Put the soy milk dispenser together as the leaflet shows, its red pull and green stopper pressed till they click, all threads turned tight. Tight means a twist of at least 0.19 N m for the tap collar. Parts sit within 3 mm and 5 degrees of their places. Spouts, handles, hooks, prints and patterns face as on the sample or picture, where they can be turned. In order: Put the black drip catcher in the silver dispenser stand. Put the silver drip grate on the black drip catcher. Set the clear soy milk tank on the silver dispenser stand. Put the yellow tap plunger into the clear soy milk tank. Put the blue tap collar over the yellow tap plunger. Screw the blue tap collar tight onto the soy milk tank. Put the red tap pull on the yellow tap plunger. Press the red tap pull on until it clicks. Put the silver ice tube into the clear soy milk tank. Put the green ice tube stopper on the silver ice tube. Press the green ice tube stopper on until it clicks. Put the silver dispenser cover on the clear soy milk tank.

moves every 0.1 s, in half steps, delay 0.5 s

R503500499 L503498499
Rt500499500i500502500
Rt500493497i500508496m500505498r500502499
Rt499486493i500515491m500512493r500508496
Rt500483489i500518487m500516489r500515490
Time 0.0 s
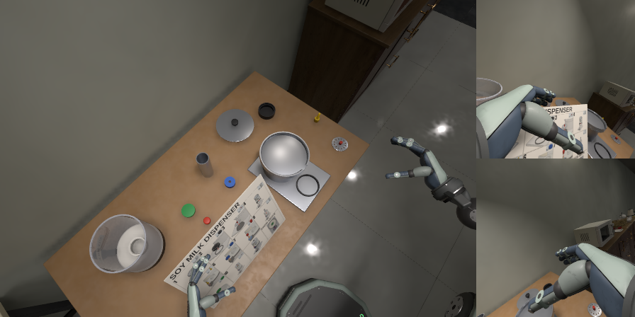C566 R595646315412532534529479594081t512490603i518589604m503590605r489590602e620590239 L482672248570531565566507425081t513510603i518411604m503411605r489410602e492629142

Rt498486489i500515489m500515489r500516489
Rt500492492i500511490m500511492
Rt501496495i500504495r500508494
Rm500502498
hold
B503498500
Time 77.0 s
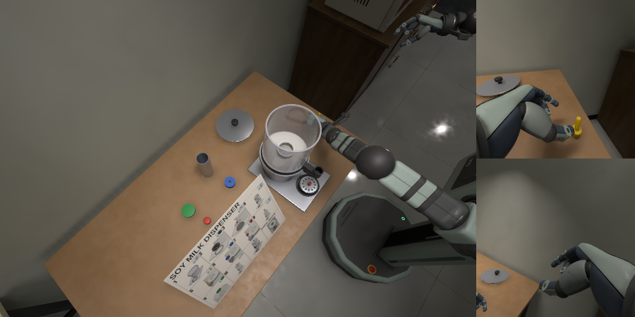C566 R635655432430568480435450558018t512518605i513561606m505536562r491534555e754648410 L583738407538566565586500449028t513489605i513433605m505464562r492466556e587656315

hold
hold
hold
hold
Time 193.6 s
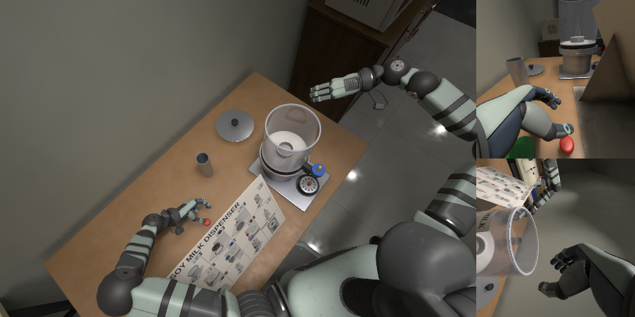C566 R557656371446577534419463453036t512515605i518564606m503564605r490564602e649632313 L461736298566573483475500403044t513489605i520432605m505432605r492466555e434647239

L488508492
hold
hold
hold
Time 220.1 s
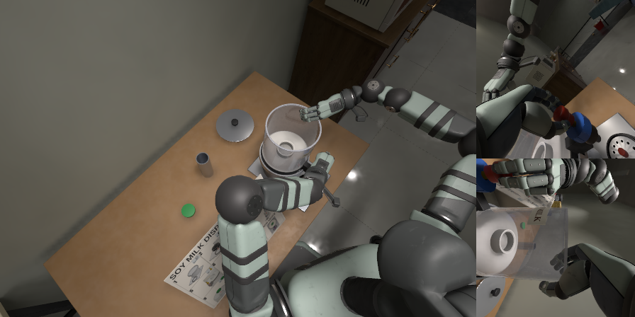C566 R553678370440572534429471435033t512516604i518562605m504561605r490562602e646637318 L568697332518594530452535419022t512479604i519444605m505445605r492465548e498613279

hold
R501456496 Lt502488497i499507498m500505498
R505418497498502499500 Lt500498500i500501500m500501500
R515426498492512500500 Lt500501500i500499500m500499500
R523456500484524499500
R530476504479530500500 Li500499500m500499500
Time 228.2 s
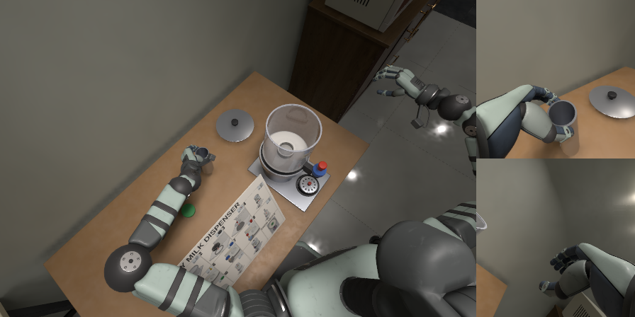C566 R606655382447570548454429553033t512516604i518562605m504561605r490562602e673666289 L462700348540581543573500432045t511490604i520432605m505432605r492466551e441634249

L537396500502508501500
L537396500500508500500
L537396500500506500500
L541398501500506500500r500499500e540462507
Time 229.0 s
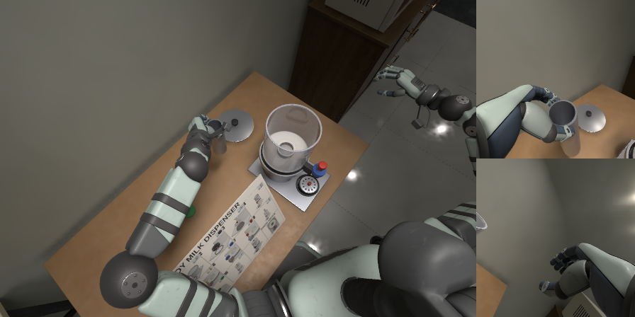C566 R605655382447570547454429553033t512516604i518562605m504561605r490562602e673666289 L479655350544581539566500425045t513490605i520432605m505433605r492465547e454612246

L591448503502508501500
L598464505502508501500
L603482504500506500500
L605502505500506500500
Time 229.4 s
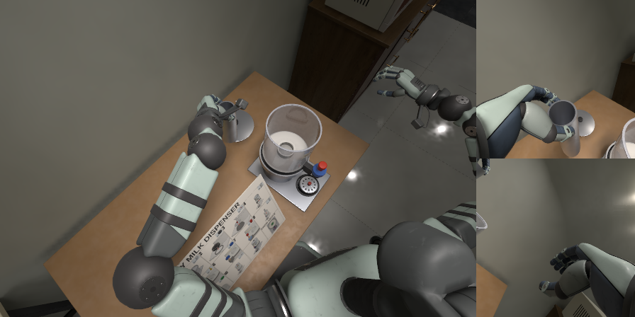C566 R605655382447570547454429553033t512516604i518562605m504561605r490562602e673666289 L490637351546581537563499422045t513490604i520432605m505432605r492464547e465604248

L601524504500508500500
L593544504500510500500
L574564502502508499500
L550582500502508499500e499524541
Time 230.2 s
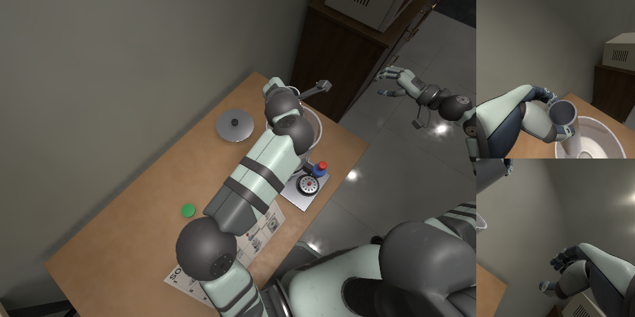C566 R606655382447570547454429553033t512516604i518562605m504561605r490562602e673666289 L533634354549581531553500415045t513490604i520432605m505433605r492464547e486599260

L499556496
L499534496
L497516495
hold
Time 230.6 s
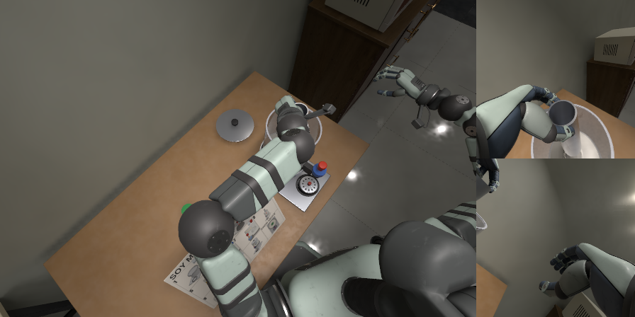C566 R605655382447570547454429553033t512516604i518562605m504561605r490562602e673666289 L539656355551581529549500413045t513490604i520432605m505433605r492464547e482606267

hold
hold
hold
hold
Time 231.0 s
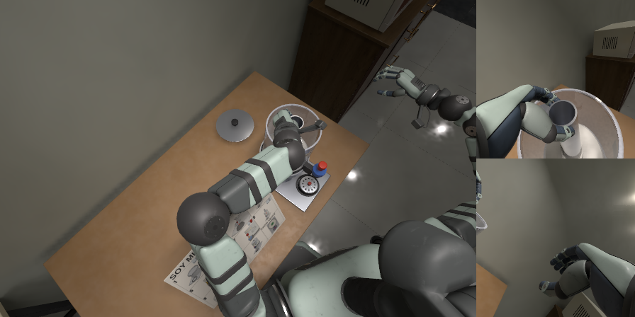C566 R606655382447570547454429553033t512516604i518562605m504561605r490562602e673666289 L539667355551581529549500413045t513490604i520432605m505433605r492464547e481609270

L499500498
L499504498
L497508497
L497508495
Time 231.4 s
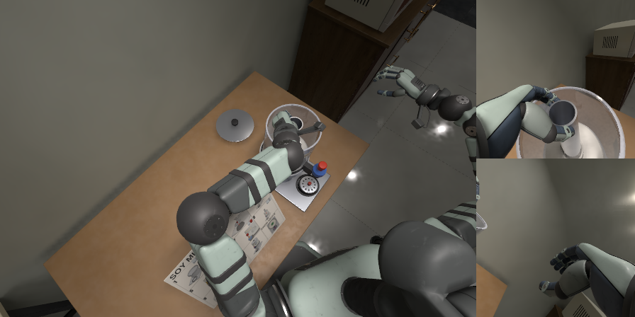C566 R606655382447570547454429553033t512516604i518562605m504561605r490562602e673666289 L538668354551581529549500413045t513490604i520432605m505433605r492464547e481609270

L497508495
L499508496
L499508498
L497508497
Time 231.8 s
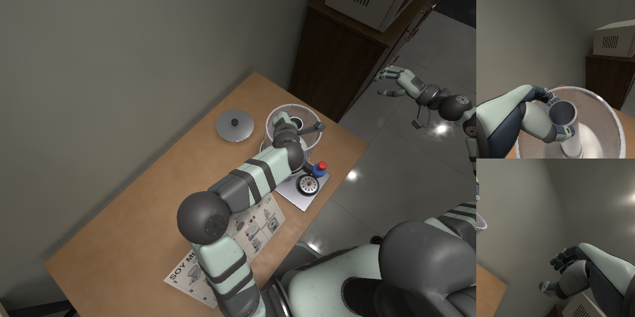C566 R606655382447570547454429553033t512516604i518562605m504561605r490562602e673666289 L539669355551581528549500413045t513490604i520432605m505433605r492464547e481609271

L497508495
L497508495
L499508498
L499508498
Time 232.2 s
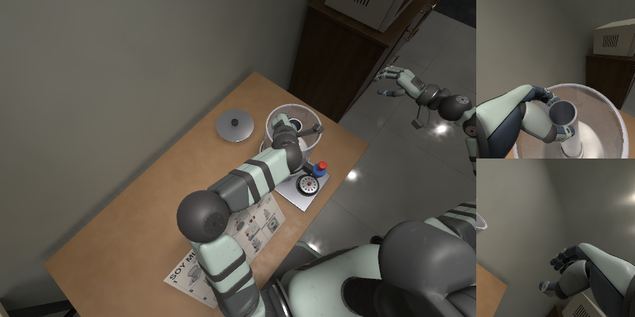C566 R606655382447570547454429553033t512516604i518562605m504561605r490562602e673666289 L538671355551581529549500413045t513490604i520432605m505433605r492464547e481610272

L499508498
L499508496
L499508496
L499508496
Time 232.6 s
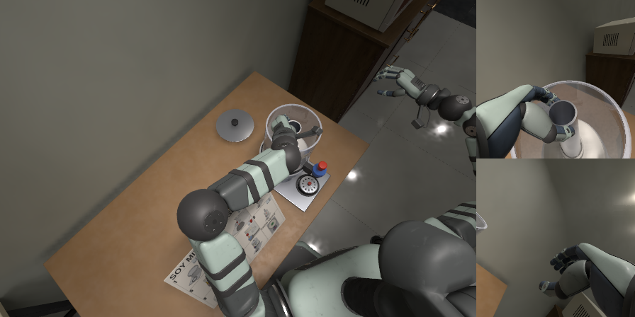C566 R606655382447570547454429553033t512516604i518562605m504561605r490562602e673666289 L538673354551581529549500413045t513490604i520432605m505433605r492464547e481611272

L499508496
L499508498
L497508497
L497508497
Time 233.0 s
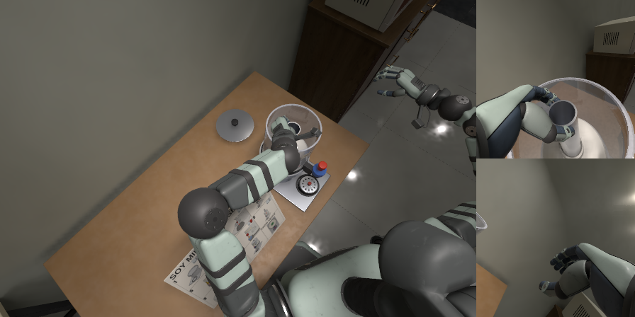C566 R606655382447570547454429553033t512516604i518562605m504561605r490562602e673666289 L538676355551581529549500413045t513490604i520432605m505433605r492464547e481612273

L499496498
L499496498t500476495i498513498m501512497
hold
hold
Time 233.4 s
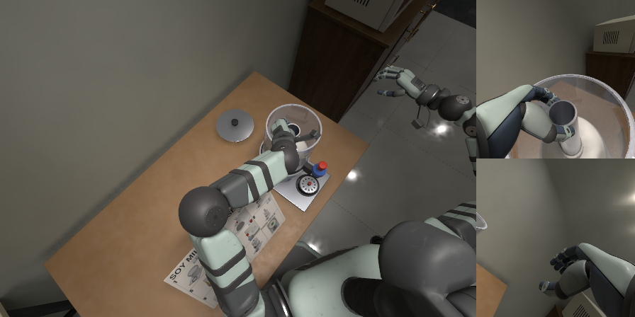C566 R606655382447570547454429553033t512516604i518562605m504561605r490562602e673666289 L538678355551581529549500413045t513490604i520432605m505433605r492464547e481613274

hold
hold
Lt500480497i499510499m500509498
L497500495t500492500i500504500m500504500
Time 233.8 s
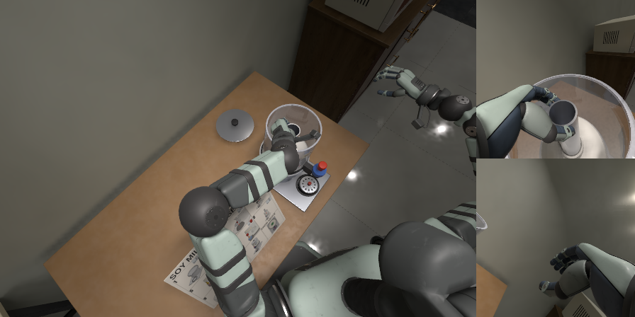C566 R606655382447570547454429553033t512516604i518562605m504561605r490562602e673666289 L538678355551581528549500413045t513490604i520432605m505433605r492464547e481613274

Lt501500500i500499500m500499500
Lt500501500
L499500498i500499500m500499500
Lt500501500i500499500
Lt500502500i500498500m500498500
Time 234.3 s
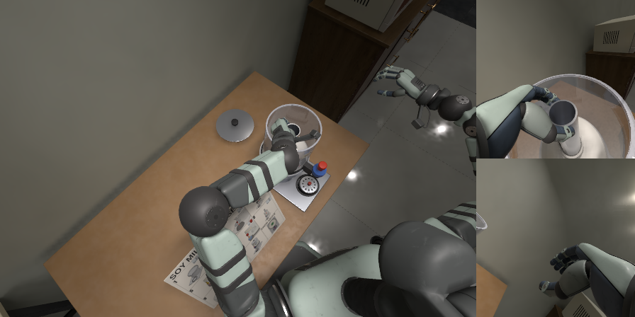C566 R606655382447570547454429553033t512516604i518562605m504561605r490562602e673666289 L538678355551581529549500413046t513490604i520432605m506433605r492464547e481613274

Lt500506500i500494500m500494500r500501502
Lt500508500i500491500m500491500r500501504
Lt500506500i500494500m500493500r500502505
Li500498500r500501505
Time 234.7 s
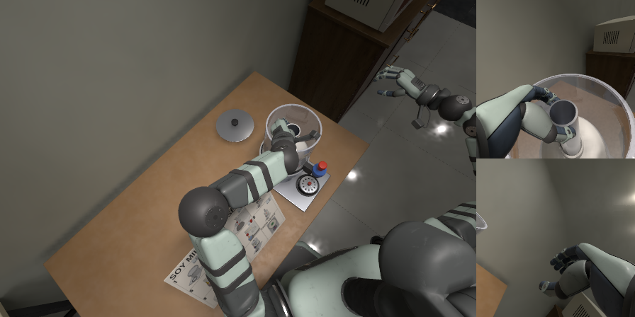C566 R606655382447570547454429553033t512516604i518562605m504561605r490562602e673666289 L538678355551581529549500413050t513492605i520430605m506431605r492464547e481613274

Lt499500500r500501504
Lr500500503
hold
hold
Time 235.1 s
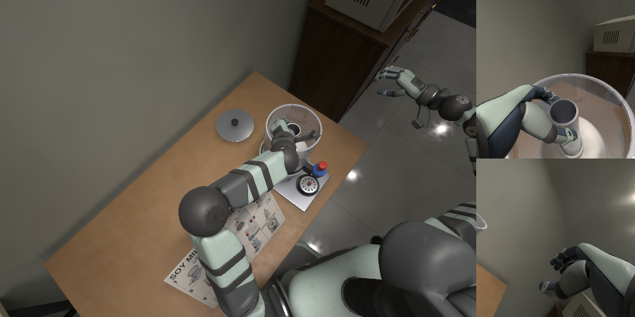C566 R606655382447570547454429553033t512516604i518562605m504561605r490562602e673666289 L538678354551581529549500413063t513499605i520422605m506424605r492465550e481613274

hold
hold
hold
hold
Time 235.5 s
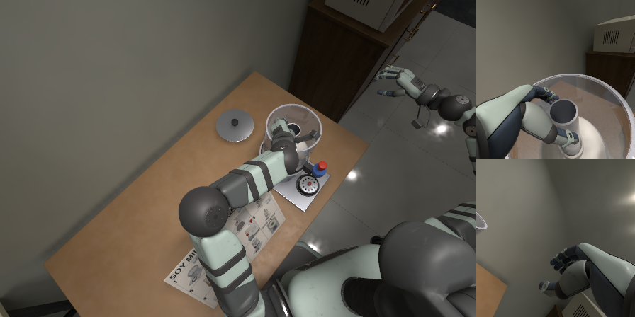C566 R606655382447570547454429553033t512516604i518562605m504561605r490562602e673666289 L538678354551581529549500413065t512500605i520422605m506422605r492466555e481613274

hold
L497494497
L491462493
L483424487
L461414476500502500500
L441428466501504498500
L420460459501506498500
L407490455
L404514452500504500500
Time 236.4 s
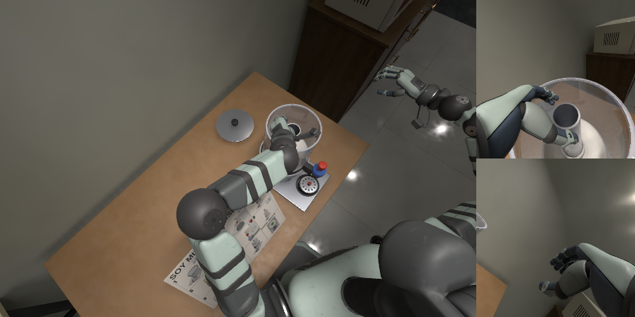C566 R606655382447570547454429553033t512516604i518562605m504561605r490562602e673666289 L537670354551581529549500413065t512500605i520422605m506422605r492466555e480609270

L406524450500504500500e416540443
L410536451501504498500
L413548454501504498500
L416554457500504500500
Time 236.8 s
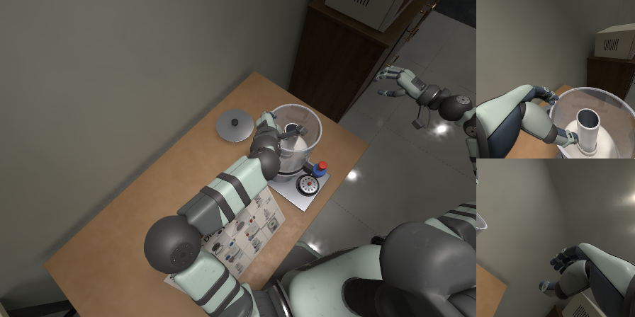C566 R605655382447570547454429553033t512516604i518562605m504561605r490562602e673666289 L518661344553580527546500411065t512500605i520422605m506422605r492466555e465608256

L420560460500504500500
L424566462500504500500
L424568462500504500500
L424568462501504498500
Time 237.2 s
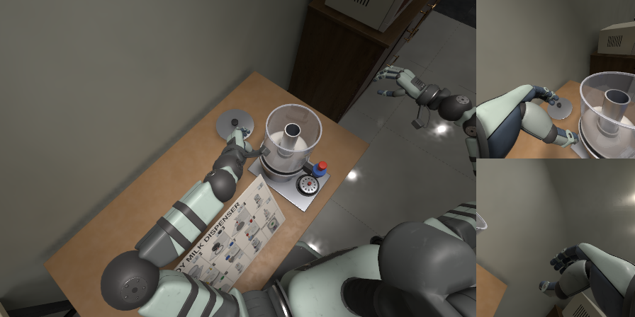C566 R605655382447570547454429553033t512516604i518562605m504561605r490562602e673666289 L500669335554580526543500410065t512500605i520422605m506422605r492466555e448618243

L426568462
L426568462500504500500
L426570462
L426570462500504500500
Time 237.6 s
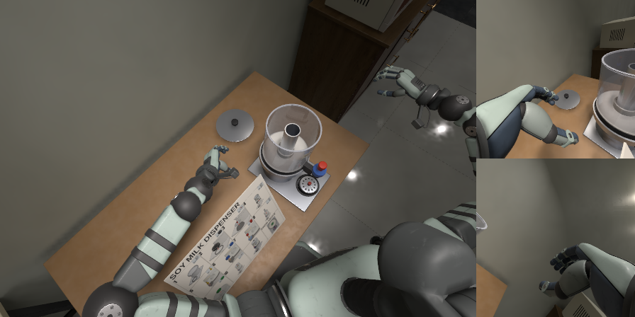C566 R606655382447570547454429553033t512516604i518562605m504561605r490562602e673666289 L481685326555580524540500408065t512500605i520422605m506422605r492466555e437632230

L426570462
L425568464502502501500
L427570465502504501500
L427570463500504500500
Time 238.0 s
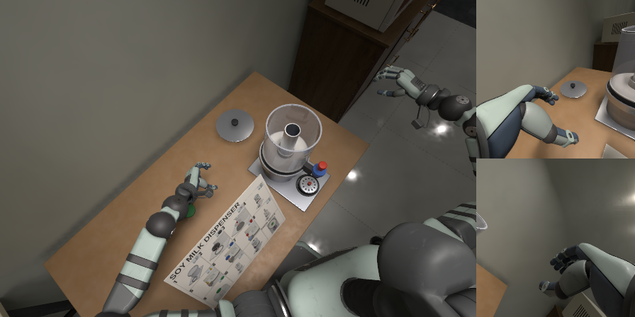C566 R605655382447570547454429553033t512516604i518562605m504561605r490562602e673666289 L467698319556579523538500408065t512500605i520422605m506422605r492466555e432647218

L427570463500504500500
L427572465
L433574466501502498500
L457568475501504498500
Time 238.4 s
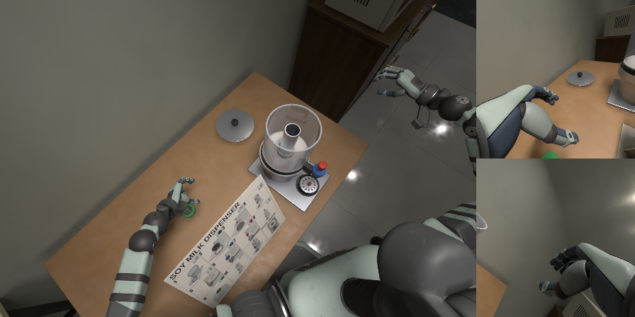C566 R605655382447570547454429553033t512516604i518562605m504561605r490562602e673666289 L451714311557579522536500407065t512500605i520422605m506422605r492466555e432657209

L484560489
L502544499
L508524500
L506510500
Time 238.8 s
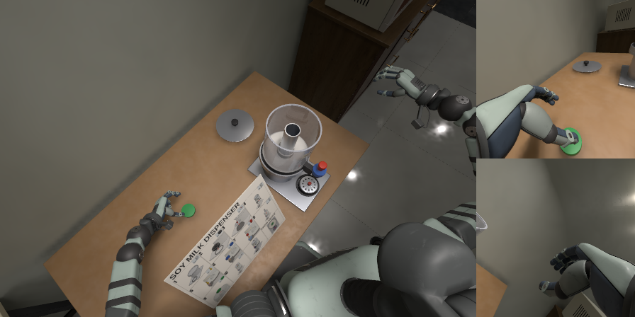C566 R605655382447570547454429553033t512516604i518562605m504561605r490562602e673666289 L435730303558579521533500406065t512500605i520422605m506422605r492466555e432660209

hold
hold
hold
hold
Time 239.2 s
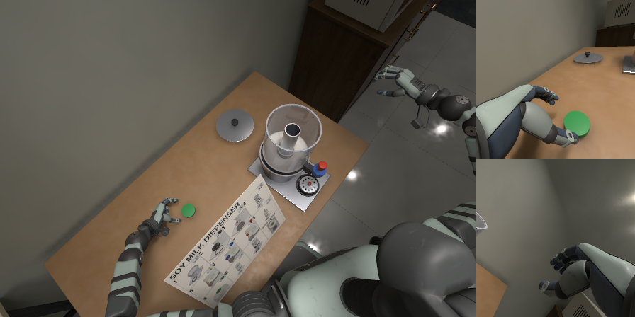C566 R605655382447570547454429553033t512516604i518562605m504561605r490562602e673666289 L434741302559579520532500405065t512500605i520422605m506422605r492466555e431660215

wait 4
L513512506t500503500i500497500m499497500
L526528512
L528536510
L523538509m500499500
L515538504
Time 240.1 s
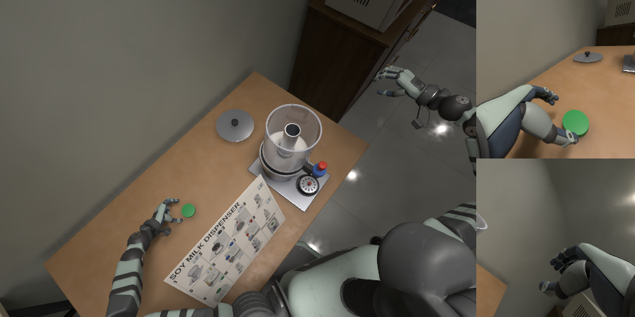C566 R605655382447570547454429553033t512516604i518562605m504561605r490562602e673666289 L434741302559579520532500405065t512500605i520422605m506422605r492466555e431660215

L510534501
L506520500
hold
hold
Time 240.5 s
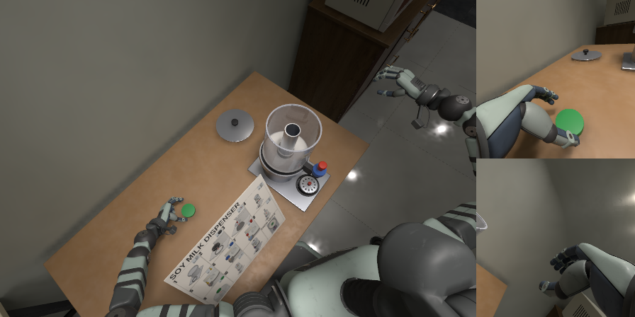C566 R605655382447570547454429553033t512516604i518562605m504561605r490562602e673666289 L438747304559579520532500405071t512502605i520419605m505419605r492466555e431662222

hold
hold
Lt500497500i500503500m500503500
Lt500496500i500504500m500505500
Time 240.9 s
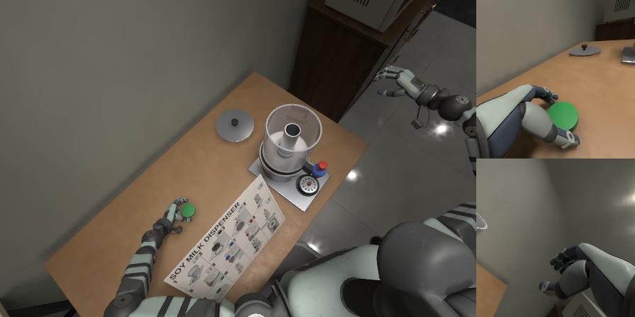C566 R605655382447570547454429553033t512516604i518562605m504561605r490562602e673666289 L440753305559579520532500405071t512503605i520419605m505419605r492466555e431664226

Lt500496500i500504500
Lt500496500i500504500m500505500
Lt500496500i500504500m500505500
Lt500496500i500504500m500505500
Lt500496500i500504500m500505500
Lt500496500i500505500m500505500
Lt500501500i500505500m500501500
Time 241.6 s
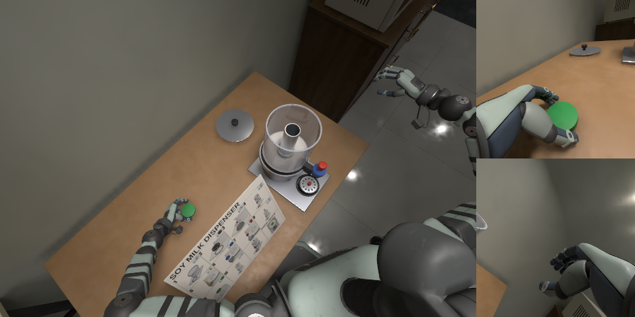C566 R605655382447570547454429553033t512516604i518562605m504561605r490562602e673666289 L440753305558579520532500405063t512498605i520423605m505423605r492466555e431664226

Li500505500
Lt500498500i500501500m500502500
Lt501489500i500502500m500505499r500500499
Lt501482499i499505500m500508499r500500497
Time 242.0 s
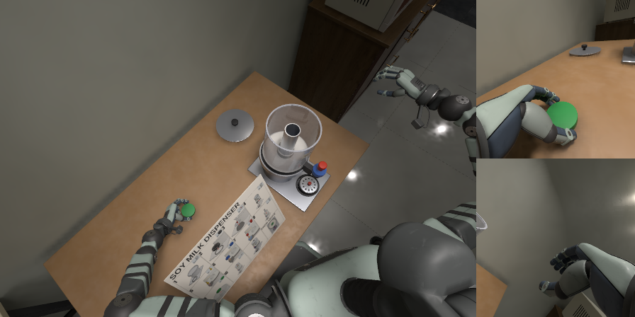C566 R605655382447570547454429553033t512516604i518562605m504561605r490562602e673666289 L440753305558579520532500405053t513495605i520429605m505429606r492466555e431664226

Lt501481498i499507499m500508498
L501480498t501481498i499509499m500510498e500498485
L502450501r500500498
L513422504500498500500t500482498r500500498
L528406510500496500500r500500498
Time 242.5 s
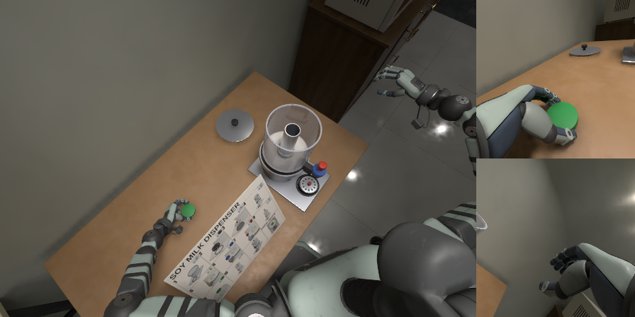C566 R605655382447570547454429553033t512516604i518562605m504561605r490562602e673666289 L440753305558579520532500405051t513494605i520431606m505430605r492466554e431664226

L539400515500494500500
L545400519500494500500r500500498
L544402521500494500500
L544404521498494499500
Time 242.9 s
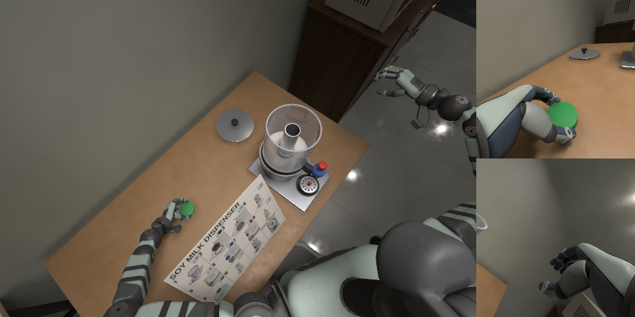C566 R605655382447570547454429553033t512516604i518562605m504561605r490562602e673666289 L441744306558579520533500406050t513493605i520431605m505430605r492466551e431661219

L545404519498494499500r500499498
L545402519500494500500
L545402519500494500500
L545404519500496500500
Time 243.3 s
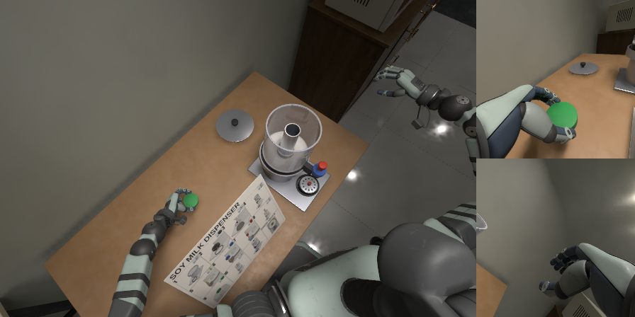C566 R605655382447570547454429553033t512516604i518562605m504561605r490562602e673666289 L450722310557579523537500407050t513493605i520431605m505430605r492466549e432658210

L546404519500496500500r500499499
L548404520500494500500e507444533
L550406521500494500500
L554410524500494500500
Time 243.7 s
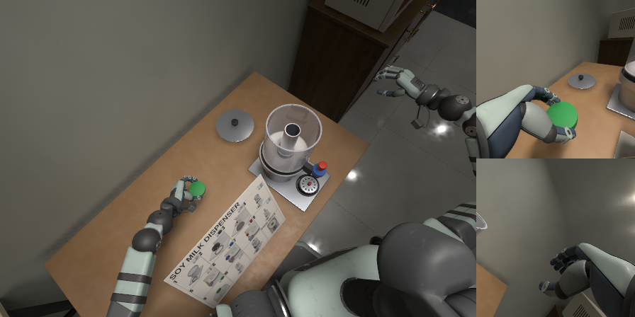C566 R605655382447570547454429553033t512516604i518562605m504561605r490562602e673666289 L460701315556579526542500409050t513493605i520431605m505430605r492465547e432652212

L561416528500492500500
L568426532500492500500
L577438537501494498500
L584450541501492498500
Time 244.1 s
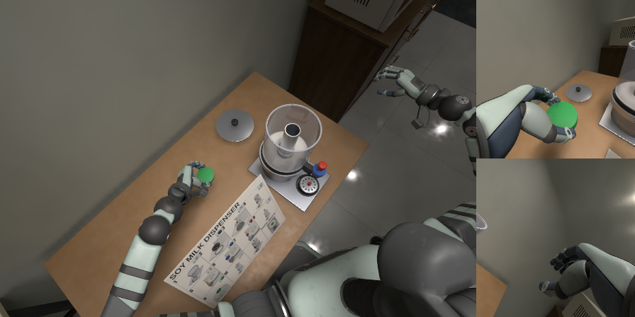C566 R605655382447570547454429553033t512516604i518562605m504561605r490562602e673666289 L470680320555579528546500411050t513493605i520431605m505430605r492464546e434640218

L590466542500492500500
L594478543502494501500e565446577
L596488544501494498500e569458578
L593494545501492498500e577464578
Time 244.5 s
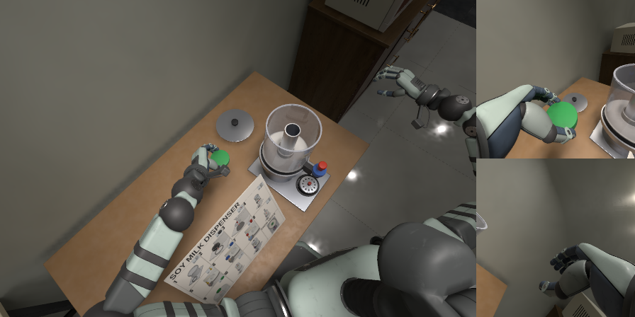C566 R605655382447570547454429553033t512516604i518562605m504561605r490562602e673666289 L485664328553579531550500414050t513493605i520431605m505430605r492464546e442623229

L593498545500494500500
L596498544502494501500
L596500544502494501500
L593504545500494500500
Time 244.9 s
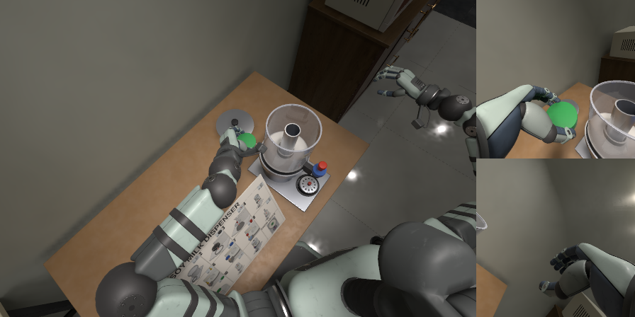C566 R606655382447570547454429554033t512516604i518562605m504561605r490562602e673666289 L506658339552579534555500416050t513493605i520431605m505430605r492464546e456610246

L579514537501494498500
L550532523501494498500
L523536509502496501500
L504528501502498501500
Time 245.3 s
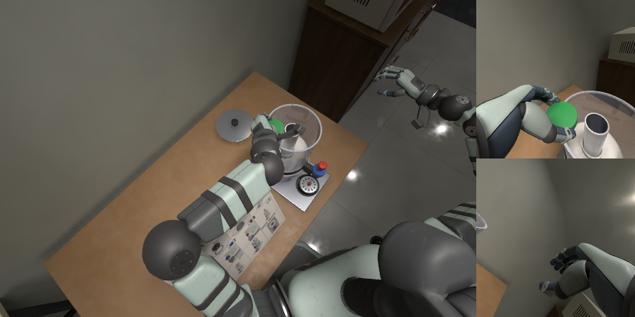C566 R606655382447570547454429553033t512516604i518562605m504561605r490562602e673666289 L527658349550579536559500419050t513493605i520431605m505430605r492464546e476604261

L497516497
hold
hold
hold
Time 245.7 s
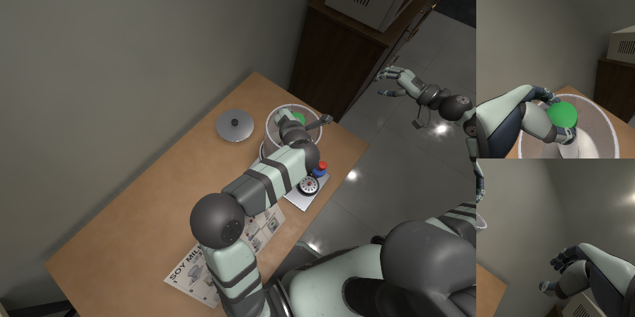C566 R606655382447570547454429554033t512516604i518562605m504561605r490562602e673666289 L540664356548579538562500422050t513493605i520431605m505430605r492464546e489605270

hold
hold
hold
hold
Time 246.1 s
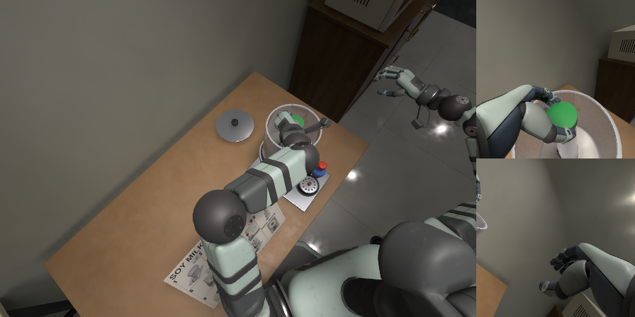C566 R605655382447570547454429553033t512516604i518562605m504561605r490562602e673666289 L540666356548579539562500422050t513493605i520431605m505430605r492464546e489606270

hold
L497498495
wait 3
L499502496
L499506496499500502500
L499508496499500504500
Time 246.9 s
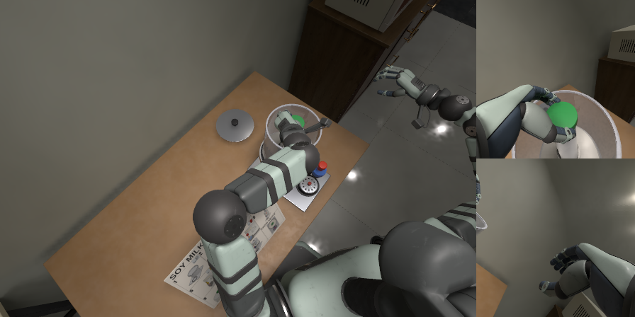C566 R606655382447570547454429553033t512516604i518562605m504561605r490562602e673666289 L539666356548579538562500422050t513493605i520431605m505430605r492464546e489606270

L497508495
L497510495499500502500
L497510495499500504500
L499510496
L499508496
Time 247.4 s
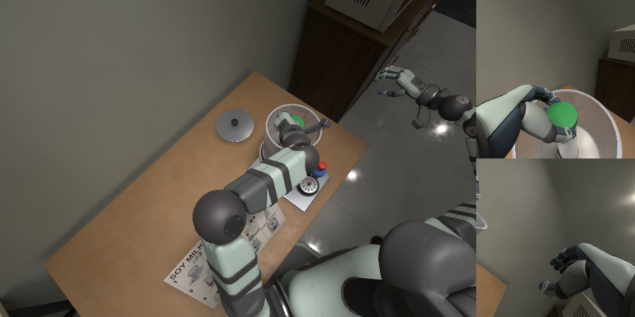C566 R606655382447570547454429553033t512516604i518562605m504561605r490562602e673666289 L539667355547579538562500422050t513493605i520431605m505430605r492464546e489606271

L499508496
L499508498
L499510498
L499510496
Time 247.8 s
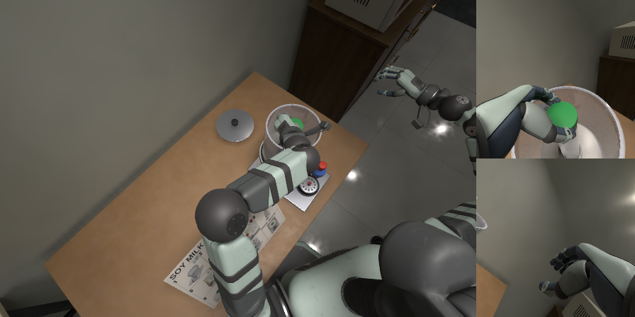C566 R606655382447570547454429553033t512516604i518562605m504561605r490562602e673666289 L539670355545581538562501422050t513493605i520431605m505430605r492464546e490607271

L499510496
L499510498
L499510498
L497514495
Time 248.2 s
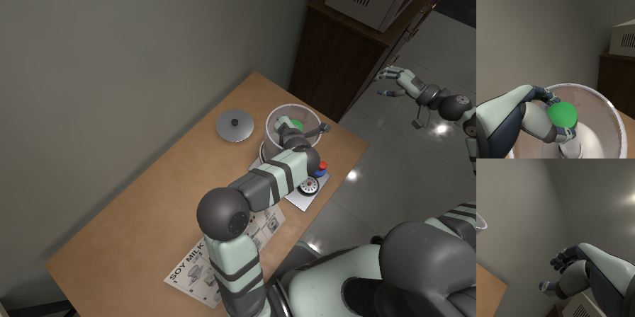C566 R606655382447570547454429553033t512516604i518562605m504561605r490562602e673666289 L539672355545581538562501422050t513493605i520431605m505430605r492464546e490607272

L499514496
L499498498
Lt497483498i499509499
hold
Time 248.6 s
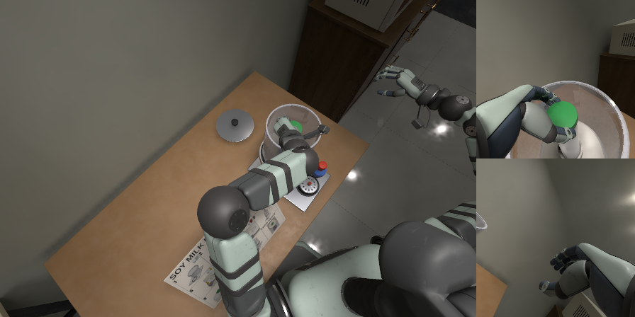C566 R606655382447570547454429553033t512516604i518562605m504561605r490562602e673666289 L539674355545581538562502422050t513493605i520431605m505430605r492464546e490608273

hold
hold
hold
Lt499491500i500504500m500505500
